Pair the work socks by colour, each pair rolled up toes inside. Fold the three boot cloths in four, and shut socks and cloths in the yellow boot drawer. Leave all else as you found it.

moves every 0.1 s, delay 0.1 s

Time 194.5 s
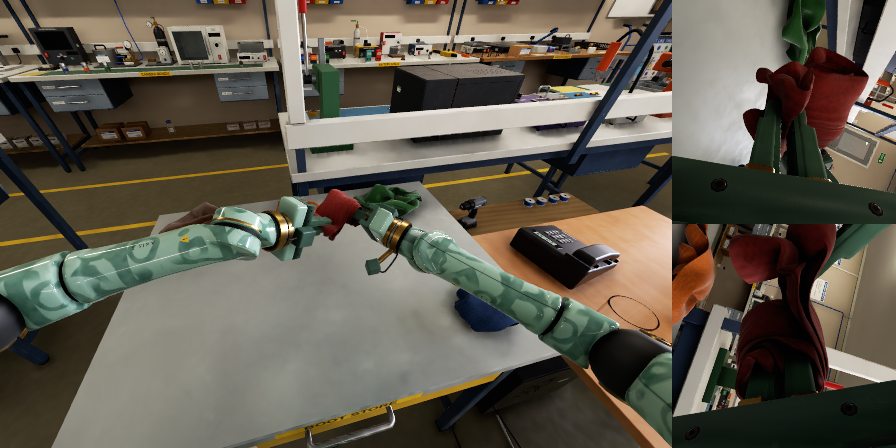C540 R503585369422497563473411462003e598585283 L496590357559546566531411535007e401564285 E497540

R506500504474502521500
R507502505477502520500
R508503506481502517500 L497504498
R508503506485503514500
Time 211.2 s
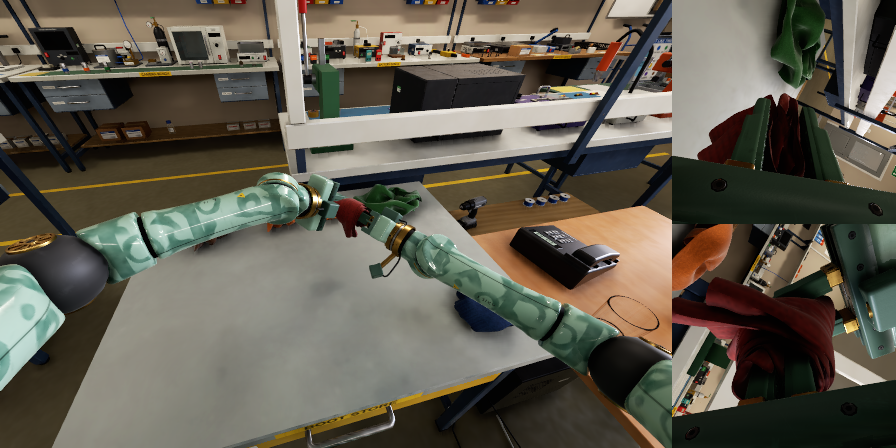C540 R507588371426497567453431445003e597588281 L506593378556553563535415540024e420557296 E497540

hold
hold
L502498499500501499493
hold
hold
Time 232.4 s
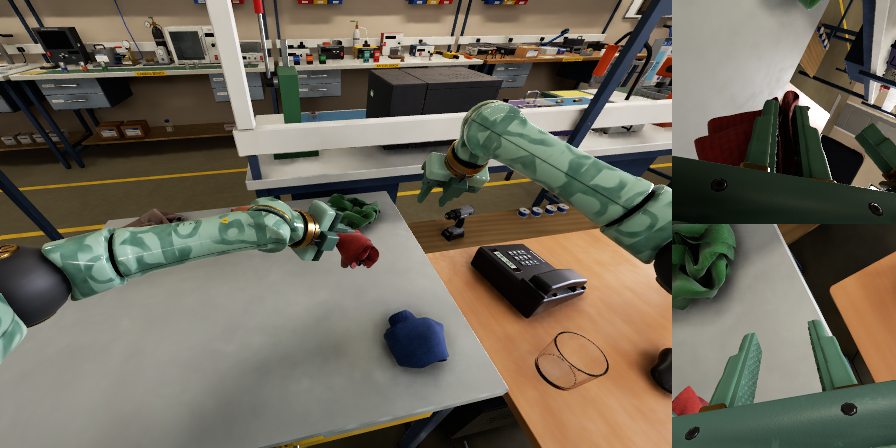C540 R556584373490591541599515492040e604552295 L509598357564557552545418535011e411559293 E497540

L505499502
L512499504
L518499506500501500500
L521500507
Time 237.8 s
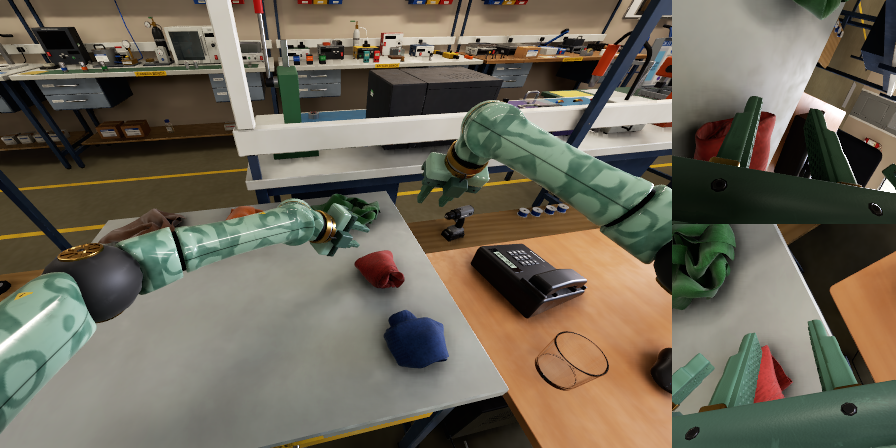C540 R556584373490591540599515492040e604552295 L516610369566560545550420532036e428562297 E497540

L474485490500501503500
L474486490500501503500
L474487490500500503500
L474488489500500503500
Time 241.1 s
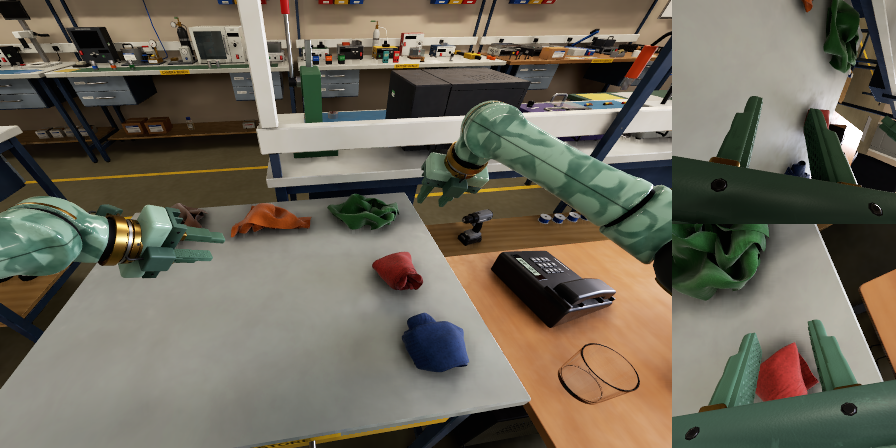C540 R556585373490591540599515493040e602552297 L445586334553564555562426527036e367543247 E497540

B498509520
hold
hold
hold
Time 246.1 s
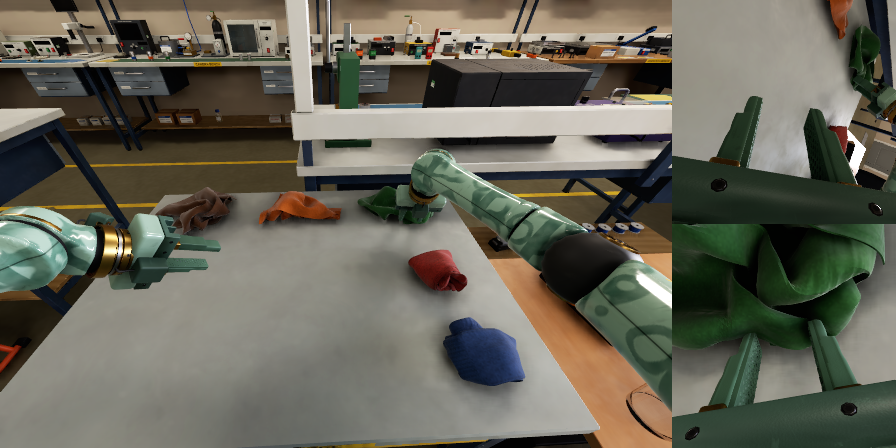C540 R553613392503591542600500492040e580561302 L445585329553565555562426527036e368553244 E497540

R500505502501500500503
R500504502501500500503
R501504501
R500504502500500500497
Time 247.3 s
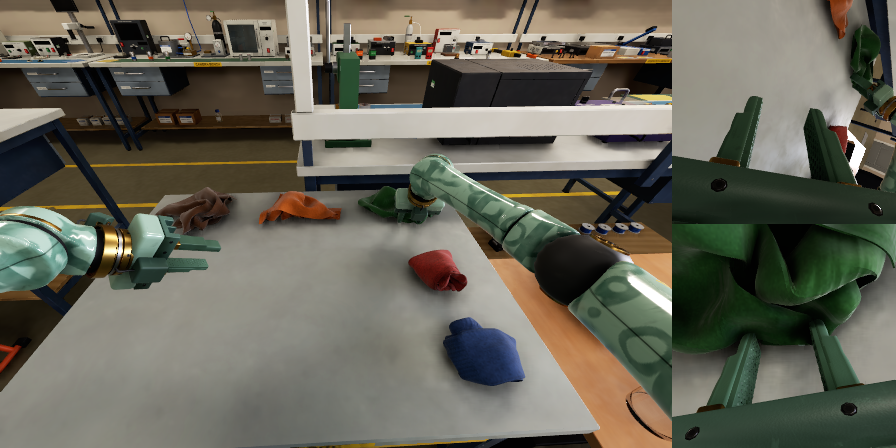C540 R553615393504591542600500492042e578562302 L445585329553565555562426527036e368553245 E497540

hold
R500500500
hold
R500501500
hold
R500501500
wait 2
R500501500500500500493
hold
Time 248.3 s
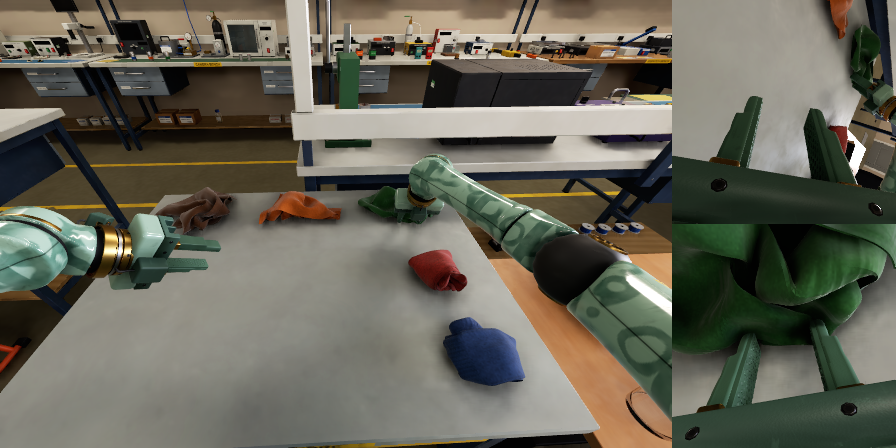C540 R553615393504590542600500492042e578562302 L445585329553565555562426527036e368553245 E497540

R500502500500500501493
hold
R501502500500501500493
hold
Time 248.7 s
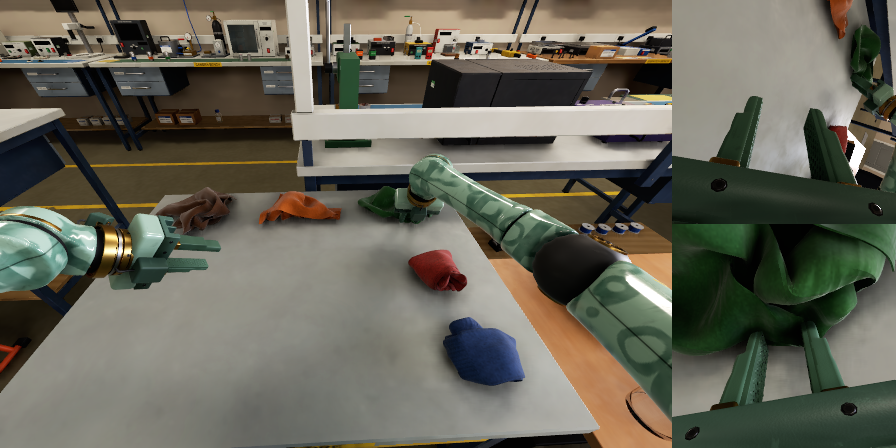C540 R553615393504590543600500491022e577562303 L445585329553565555562426527036e368553245 E497540

R500502499500500500493
hold
R501502500499500501494
hold
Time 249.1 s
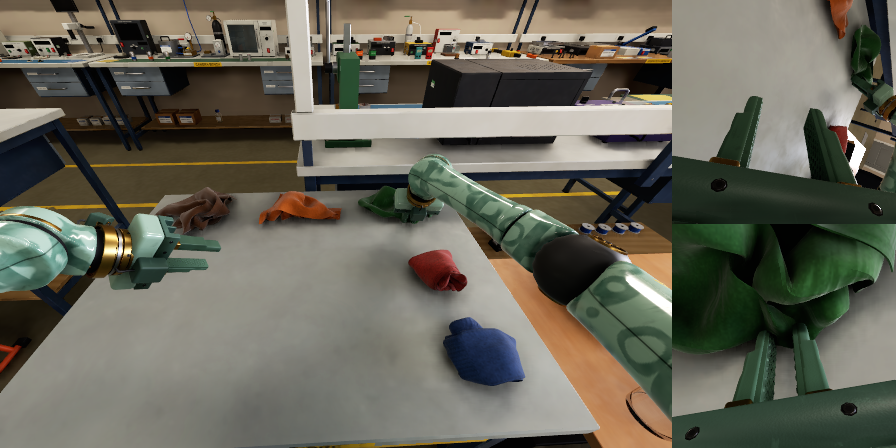C540 R553615393504590543600500491011e578562302 L445585329553565555562426527036e368553245 E497540

R501502500500500500496
hold
R500502499500500500497
hold
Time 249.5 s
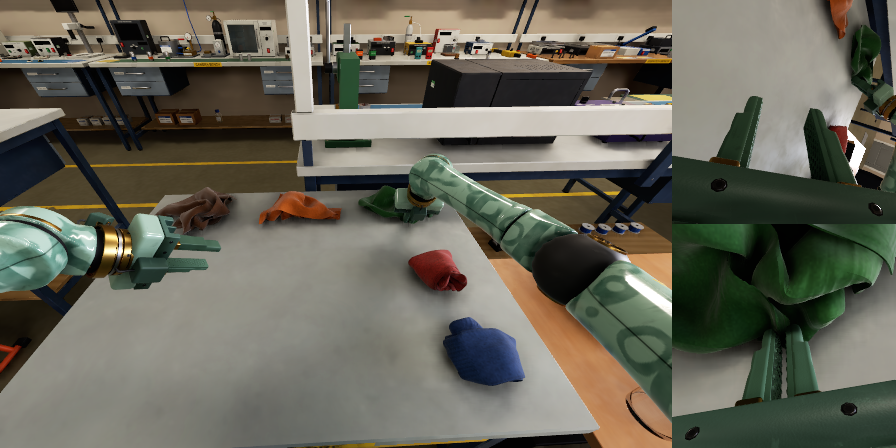C540 R553615393504590543600500492003e577562303 L445585329553565555562426527036e368553245 E497540

hold
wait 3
R501493500
R500483499
R499471499499500500500
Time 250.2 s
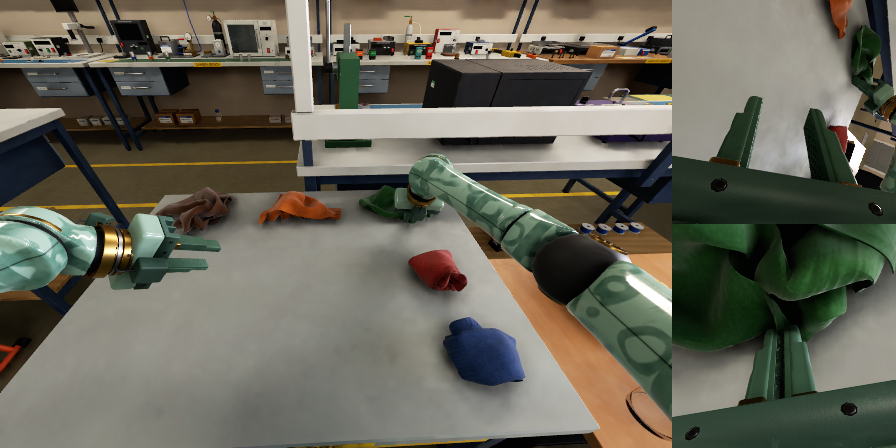C540 R553614393504590543600500492003e578561302 L445585329553565555562426527036e368553245 E497540

R498463498
R497459498501499501500
R496461498503499502500
R495460497504499502500
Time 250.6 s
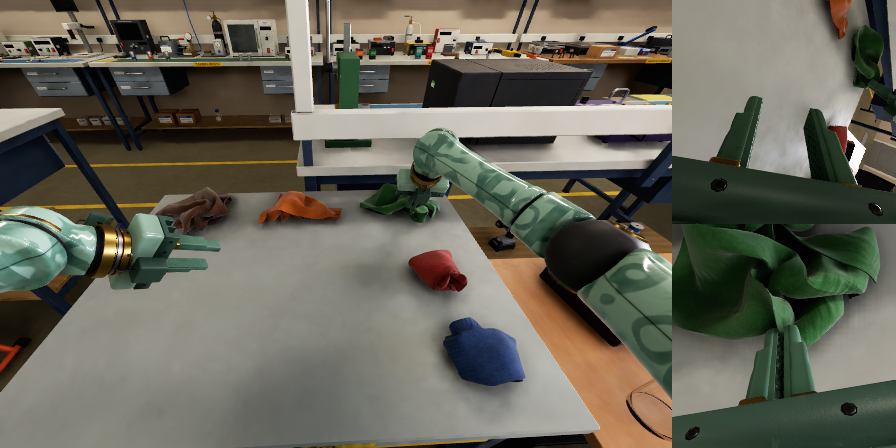C540 R552600392503590543600500492003e580556303 L445585329553565555562426527036e368553245 E497540

R495460497504498502500
R495460496505497503500
R494460496505498503500e511485498
R493460495505498503500
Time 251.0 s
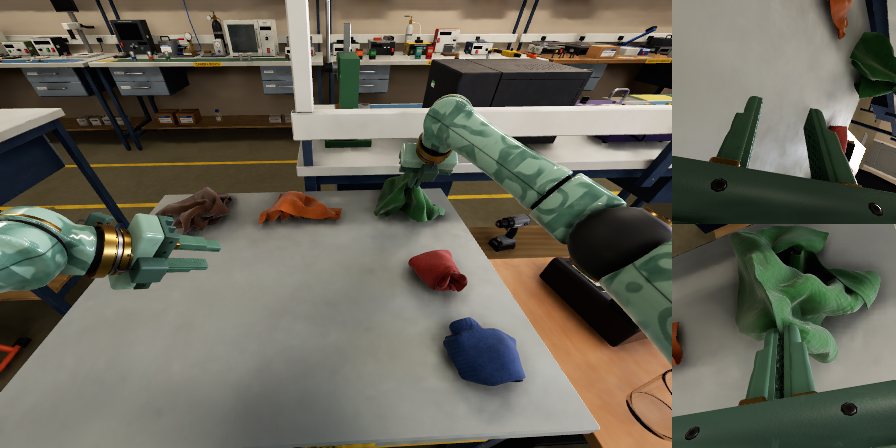C540 R549580391498587550600505496003e586549303 L445585329553565555562426527036e368553244 E497540

R492461494505497503500
R492461493505497503500
R492460493506498503500
R490461492506497503500
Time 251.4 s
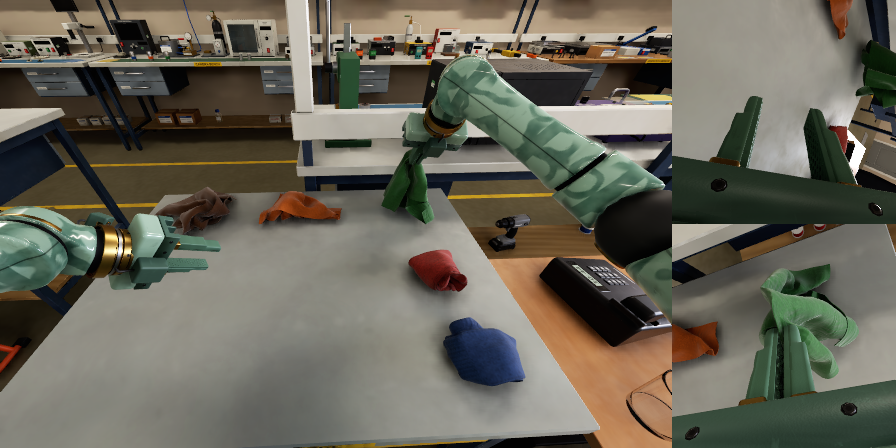C540 R546565389493583555600509499003e589545302 L445585329553565555562426527036e368553244 E497540

R489462491506497503500
R488463490506497504500
R487463489507497504500
R486463487507497503500
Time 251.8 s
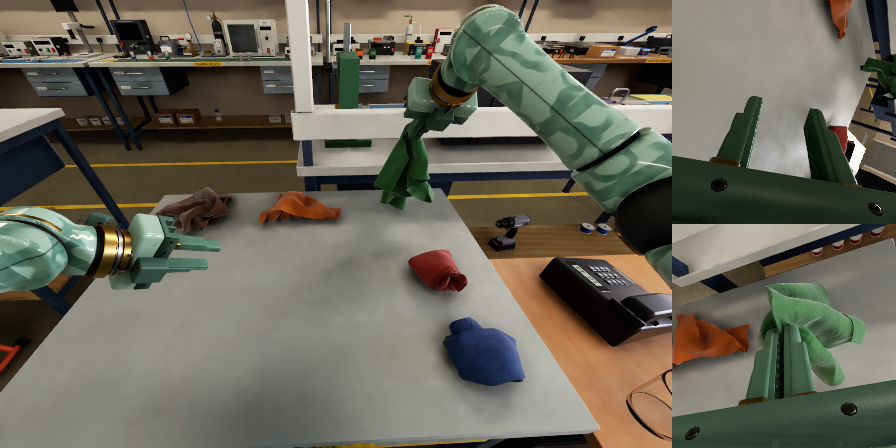C540 R541547385486576563599515505003e591539301 L445585329553565555562426527036e368553244 E497540

R485464486506497503500
R485465485506497503500
R485466484507497503500
R484467483507496504500
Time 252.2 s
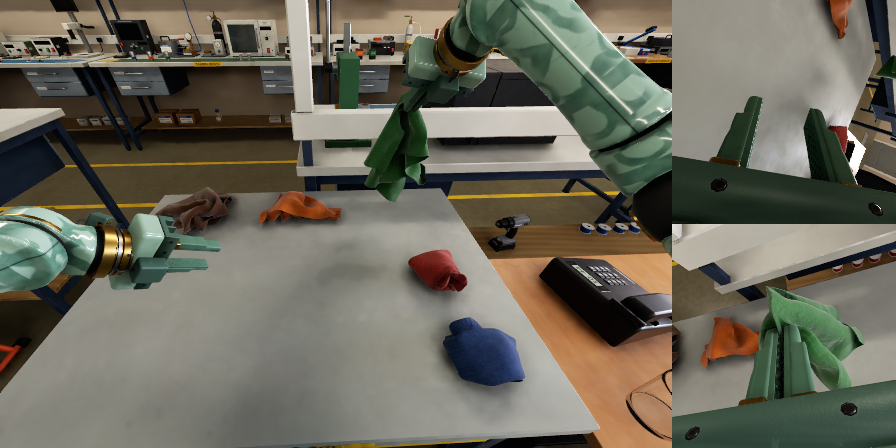C540 R535531379480568570598518511003e592533301 L445585329553565555562426527036e368553244 E497540

R483467482506496504500
R483468480505496505500
R482470478504496505500
R481471477504496504500
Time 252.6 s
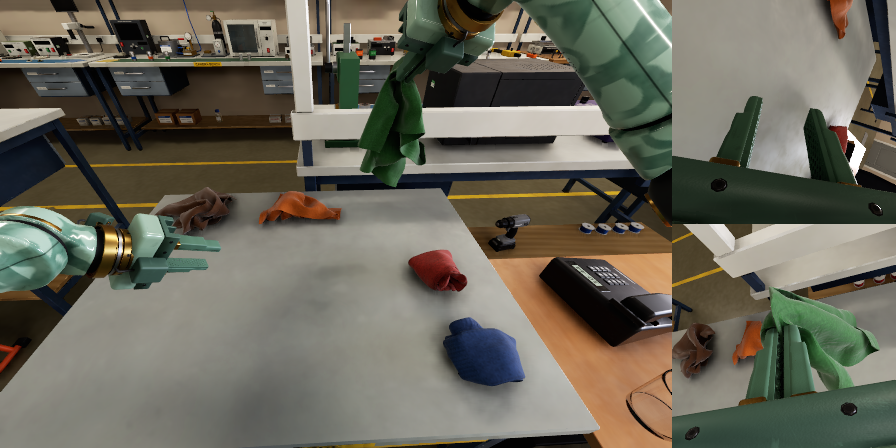C540 R527517370471561574596523518003e591529300 L445585329553565555562426527036e368553244 E497540

R481472476504496504500
R481474474504495505500
R481476475504495504500
R485481480504497503500
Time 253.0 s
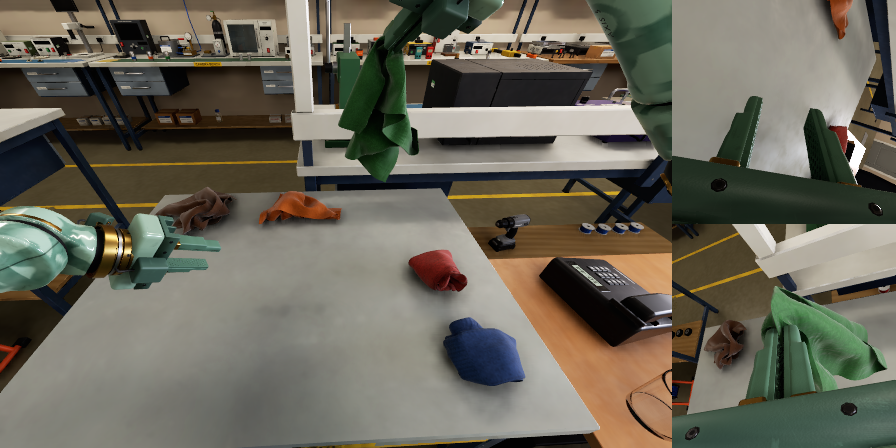C540 R520507361464555575593528525003e591525300 L445585329553565555562426527036e368553245 E497540

R490487486502498502500
R495494492
hold
R500499500501500501500
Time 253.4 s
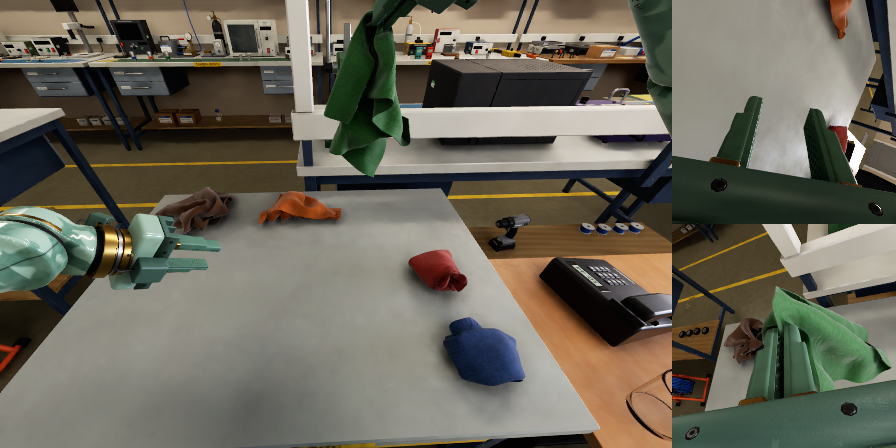C540 R515501355460551576591530529003e590521300 L445585329553565555562426527036e368553245 E497540

R500499500
hold
hold
hold
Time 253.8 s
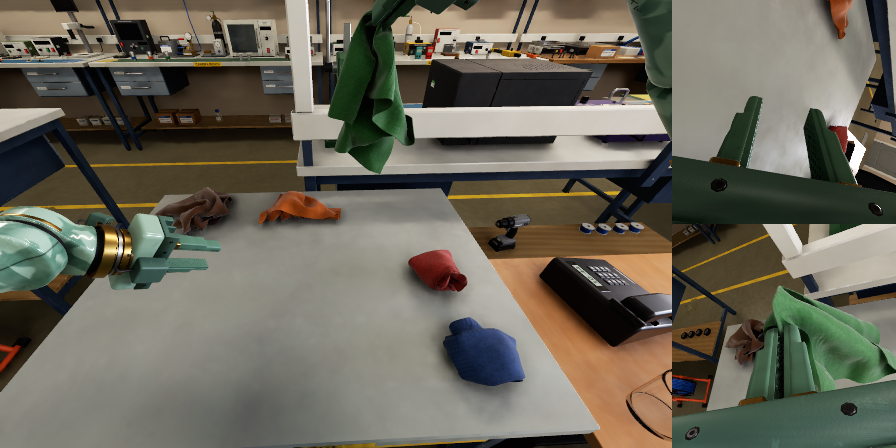C540 R515501355459550576591530529003e590522300 L445585329553565555562426527036e368553244 E497540

hold
hold
hold
hold
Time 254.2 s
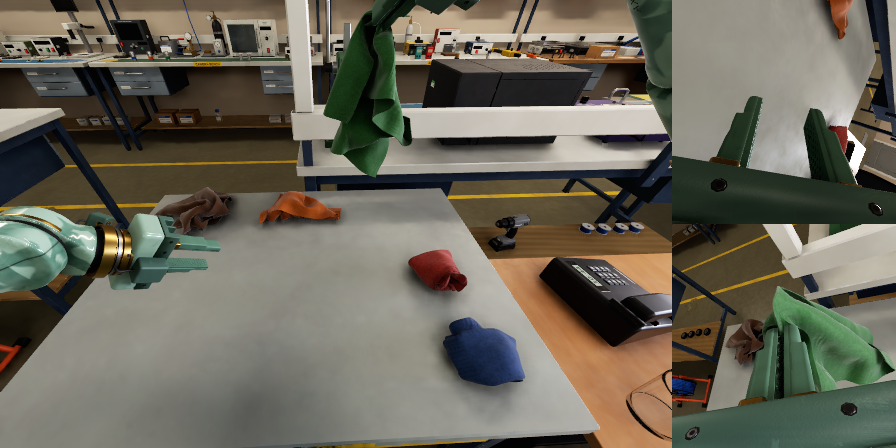C540 R515501355459550576591530529003e590522300 L445585329553565555562426527036e368553244 E497540

hold
hold
hold
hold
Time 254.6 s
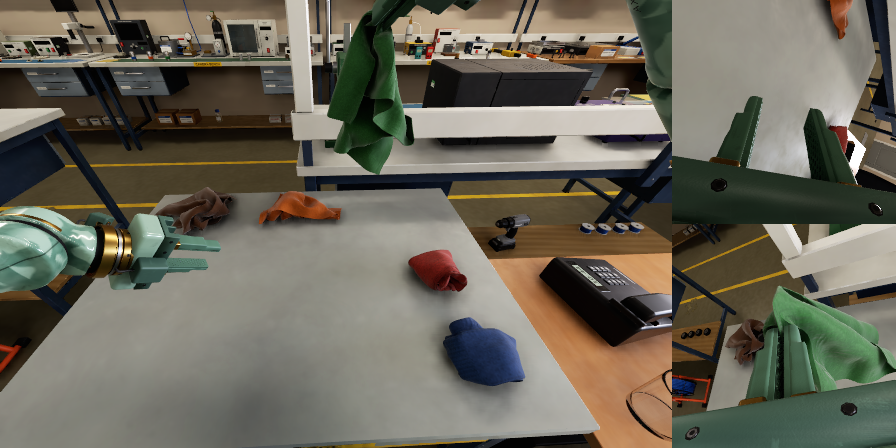C540 R515501355459550576591530529003e590522300 L445585329553565555562426527036e368553244 E497540

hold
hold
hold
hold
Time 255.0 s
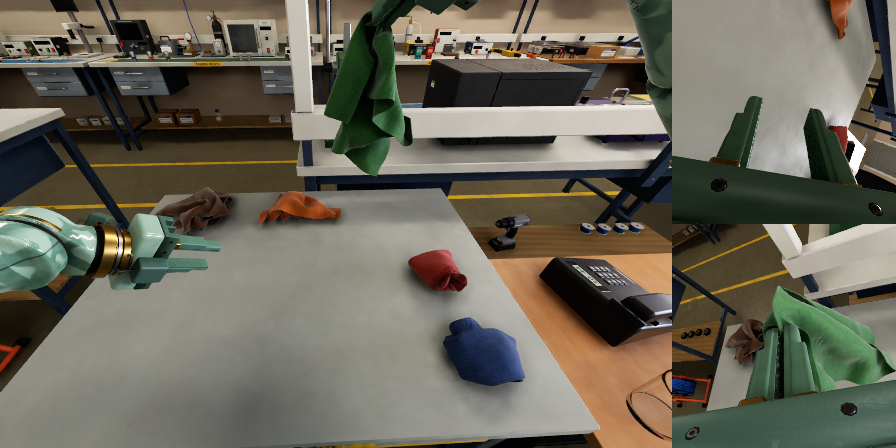C540 R515501355459550576591530529003e590522300 L445585329553565555562426527036e368553244 E497540

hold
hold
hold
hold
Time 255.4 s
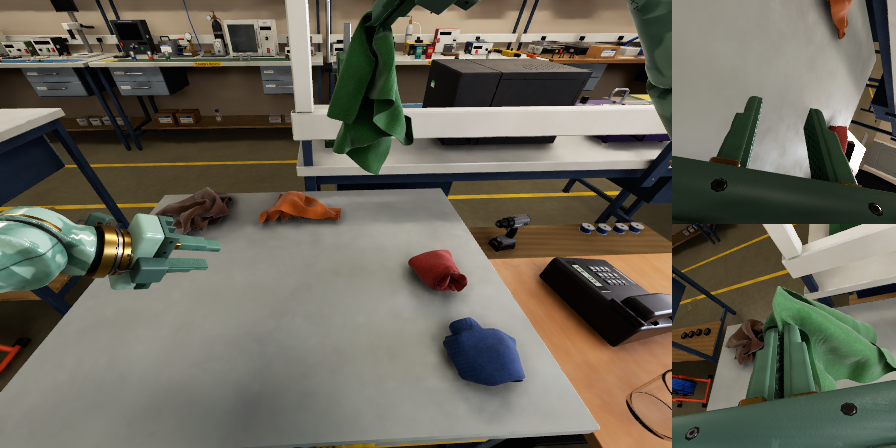C540 R515501355459550576591530529003e590522300 L445585329553565555562426527036e368553244 E497540

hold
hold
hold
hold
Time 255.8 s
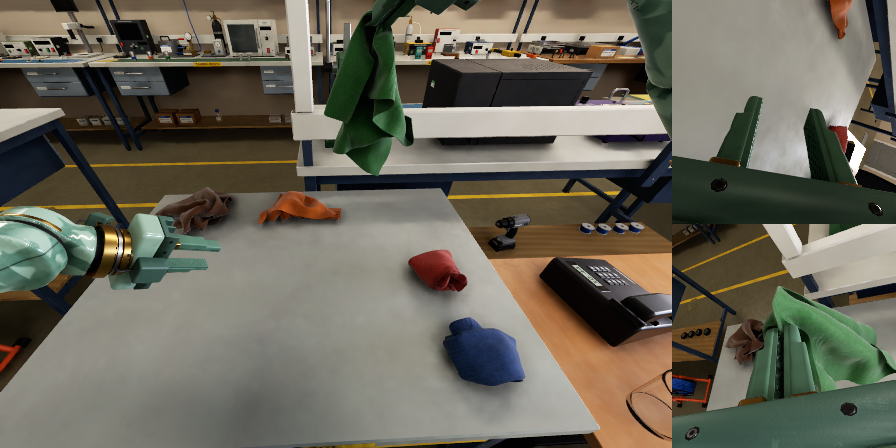C540 R515501355459550576591530529003e590522300 L445585329553565555562426527036e368553244 E497540

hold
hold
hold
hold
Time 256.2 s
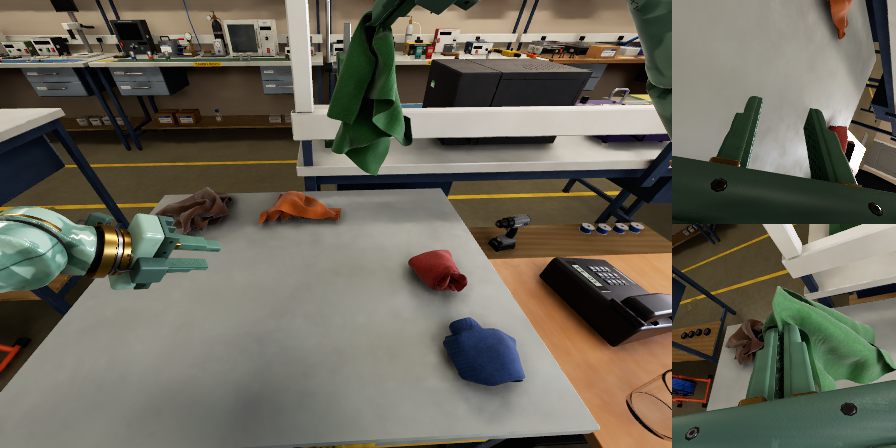C540 R515501355459550576591530529003e590522300 L445585329553565555562426527036e368553244 E497540

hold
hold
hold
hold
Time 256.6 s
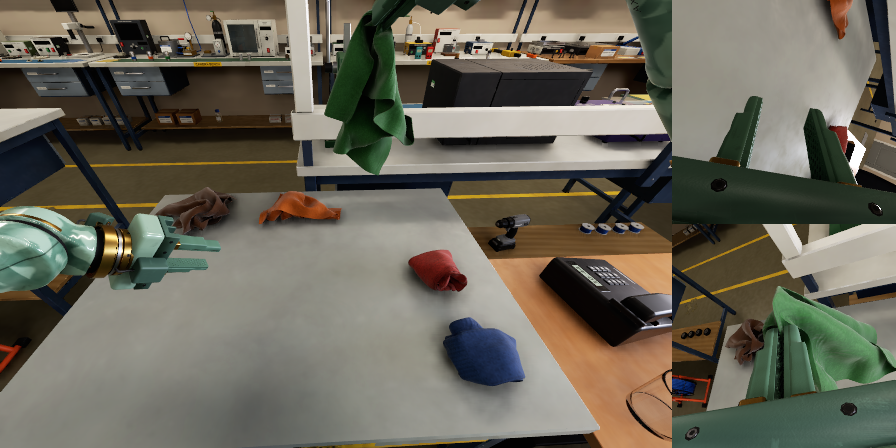C540 R515501355459550576591530529003e590522300 L445585329553565555562426527036e368553244 E497540

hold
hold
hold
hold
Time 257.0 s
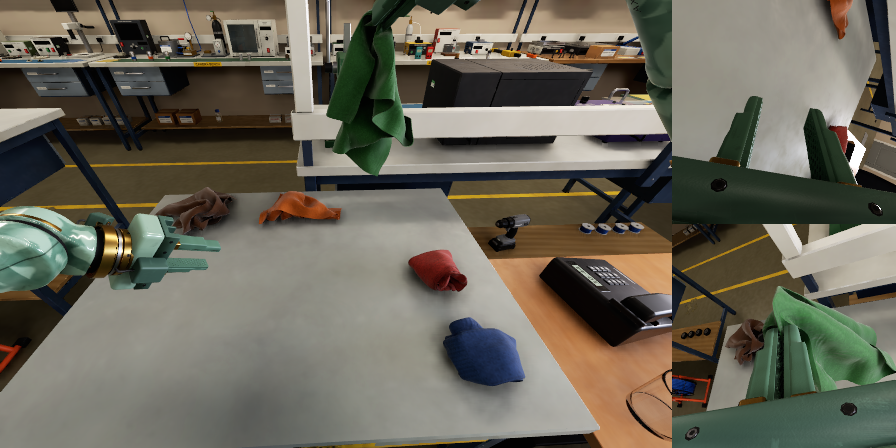C540 R515501355459550576591530529003e590522300 L445585329553565555562426527036e368553244 E497540

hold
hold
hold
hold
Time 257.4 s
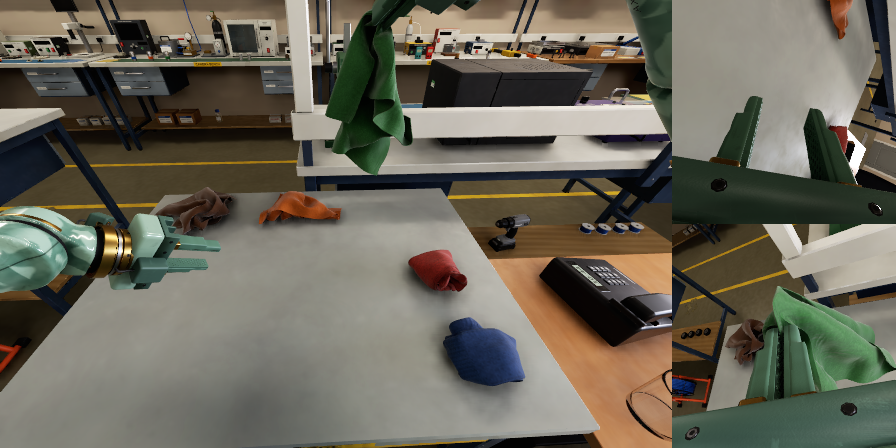C540 R515501355459550576591530529003e590522300 L445585329553565555562426527036e368553244 E497540

L502495501504501500540
L504491502507503500540
L507488503511504501524
L509485505514505501500
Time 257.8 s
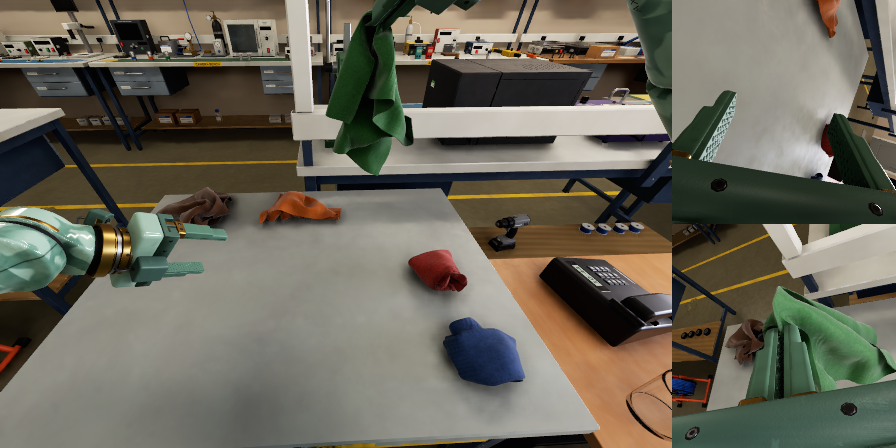C540 R515501355459550576591530529003e590522300 L447582330555559559563424518081e368554244 E497540

L511483506515506501500
L511483506515506500500
L512485505515506500500
L513486505515506501500
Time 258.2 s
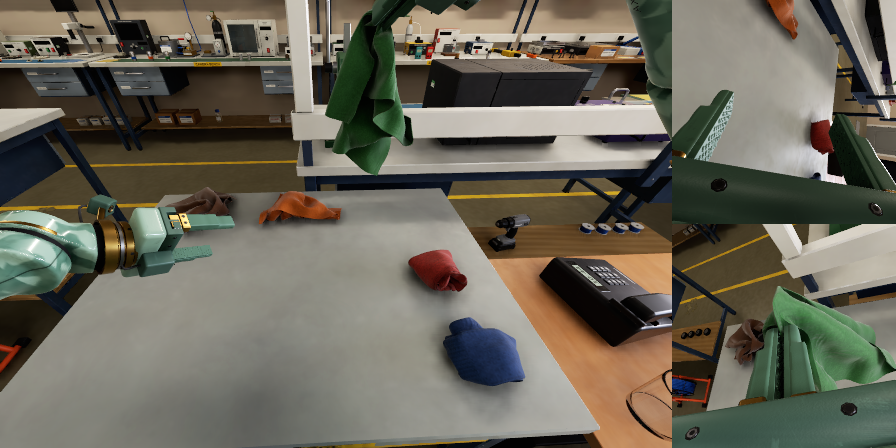C540 R515501355459550576591530529003e590522300 L451576332559548565564423498081e368555244 E497540

L514486506515505501500
L515487506515505500500
L515488506515506500500
L515489506515506501500
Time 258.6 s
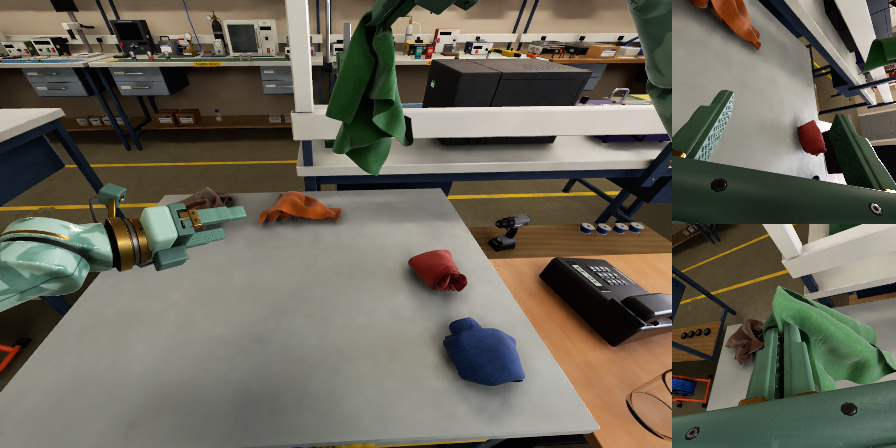C540 R515501355459550576591530529003e590522300 L457571335564533569564427475081e370558247 E497540

L516491506515505501500
L517492505515505500500
L517494505515506500500
L517496506515506501500
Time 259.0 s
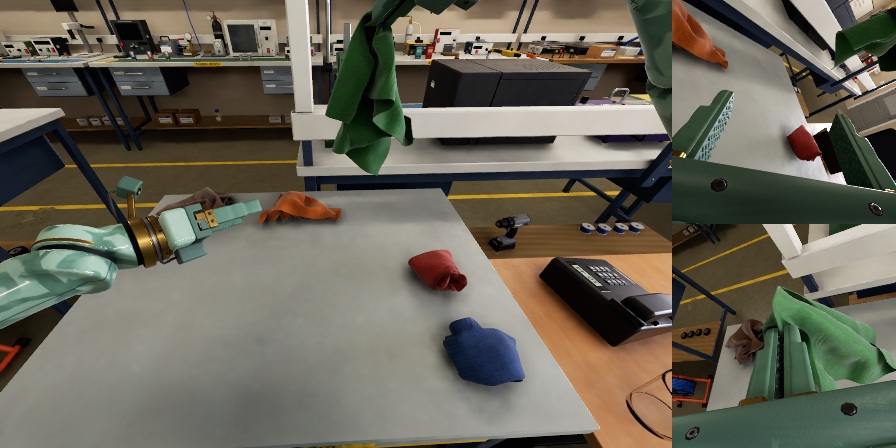C540 R515501355459550576591530529003e590522300 L464567338570518569562436454081e373563250 E497540

L519496506515506501500
L520496506514505500500
L521496506515505500500
L522497506515506501500
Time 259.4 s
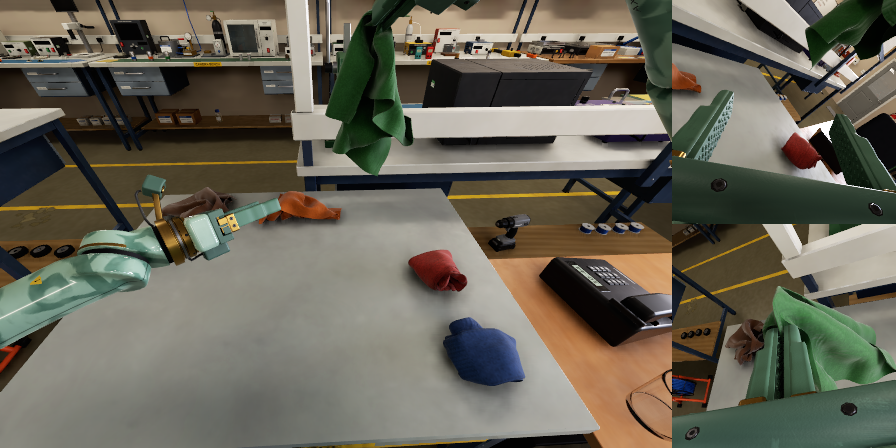C540 R515501355459550576591530529003e590522300 L473565341576504565558449436081e377568256 E497540

L524496506515506501500
L524496506515506500500
L525497506515506500500
L526497506514505501500
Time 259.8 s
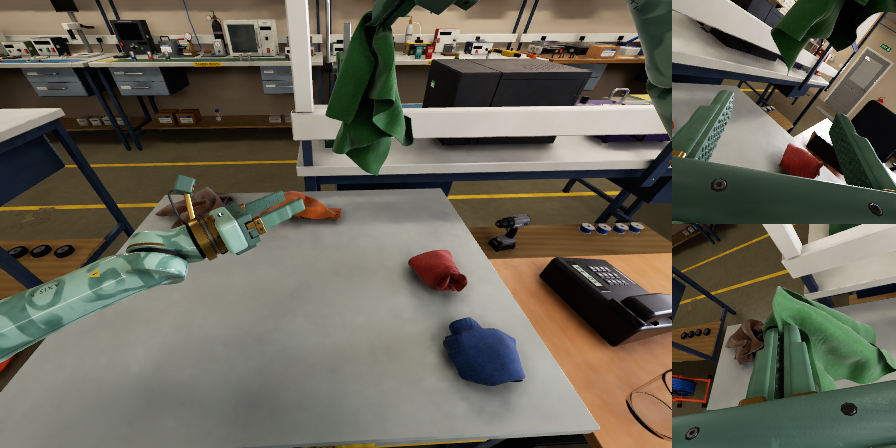C540 R515501355459550576591530529003e590522300 L484564345582489556551469420081e385570266 E497540

L527497507514505501500
L528497507515506501500
L529497506515506501500
L528498506514505500500
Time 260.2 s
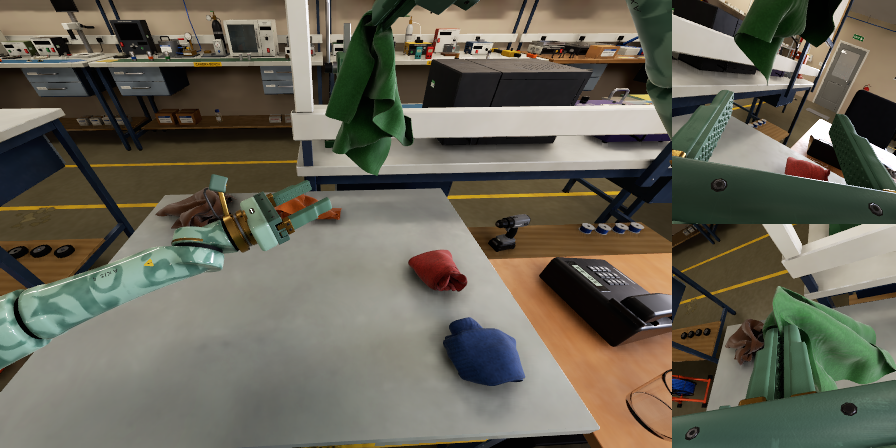C540 R515501355459550576591530529003e590522300 L497563348587479545543489411081e394570276 E497540

L522499505511504500500
L516499503507503501500
L508499501504501501500
L502499500501500500500
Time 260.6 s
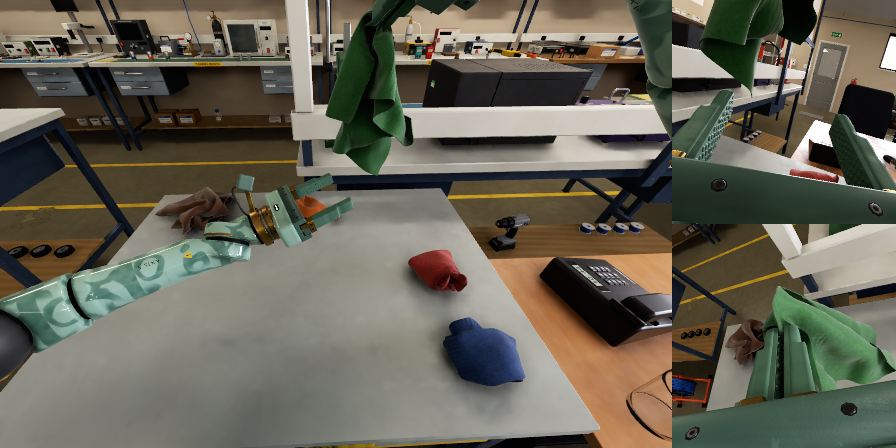C540 R515501355459550576591530529003e590522300 L504563350589474538539501408081e401571281 E497540

hold
hold
L500501505501501500480
L501503512503502499500
L502505518504503499500
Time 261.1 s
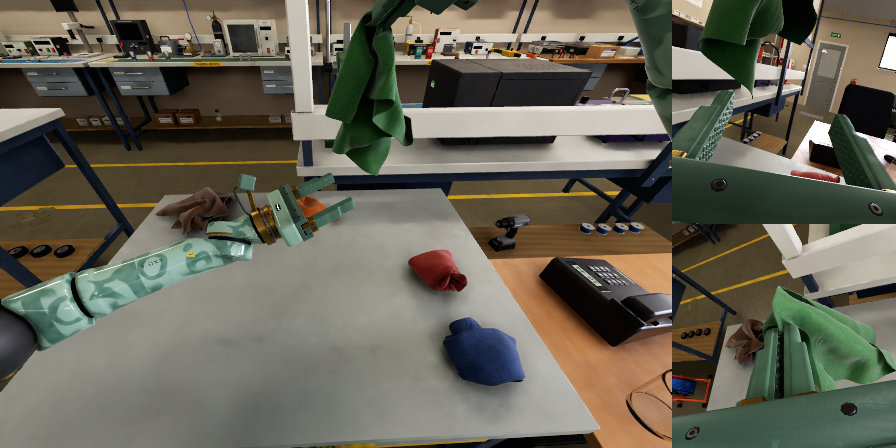C540 R515501355459550576591530529003e590522300 L504563352589473537538501408060e403570283 E497540

L504505522505504499500
L507504523506505498500
L510503522506506498500
L515501519506505499500
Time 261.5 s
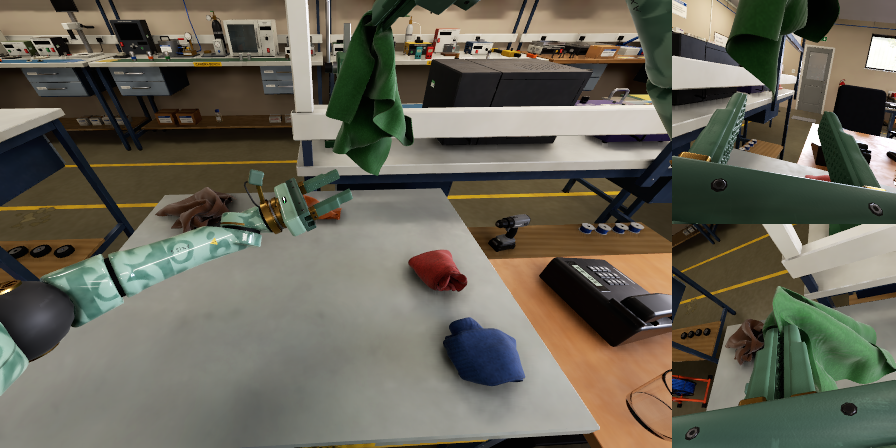C540 R515501355459550576591530529003e590522300 L506566361591468528532508406061e416567290 E497540

L520497515505504499500
L523494510
L524491507
L525490505
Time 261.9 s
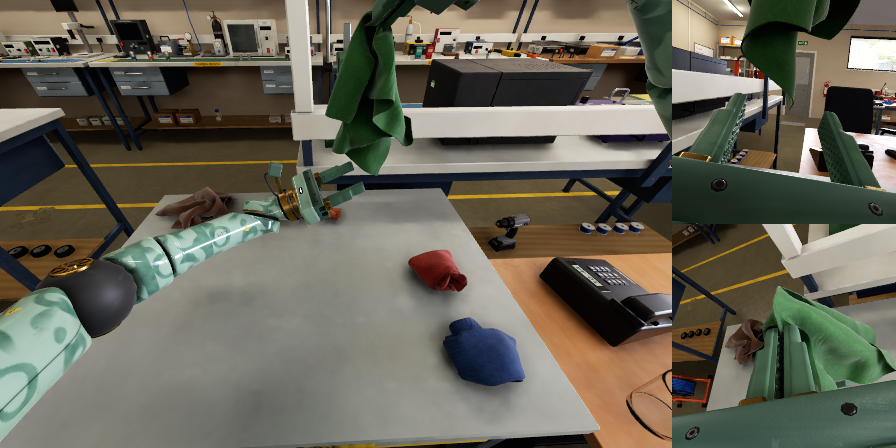C540 R515501355459550576591530529003e590522300 L514565367592466521527513405061e428565294 E497540

L525489504
L519490502
L513493501
L506497500
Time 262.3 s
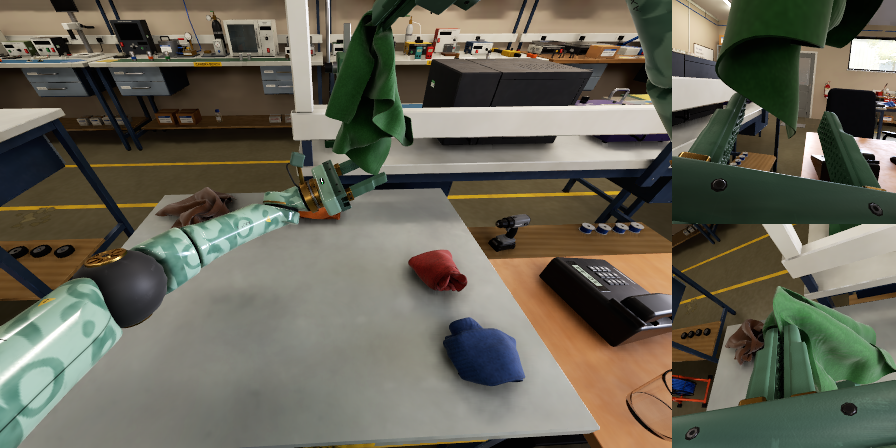C540 R515501355459550576591530529003e590522300 L524560369592466521527513405061e438563296 E497540

hold
hold
hold
hold
hold
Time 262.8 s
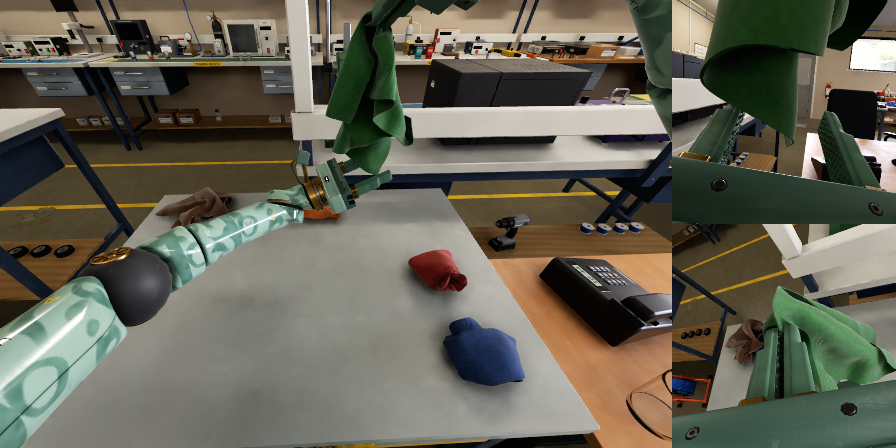C540 R515501355459550576591530529003e590522300 L525560369591466522527513405061e438563296 E497540

L500499499500500500460
L500499499500500500460
L500499500500500500460
L500499500500500500480
L500499499
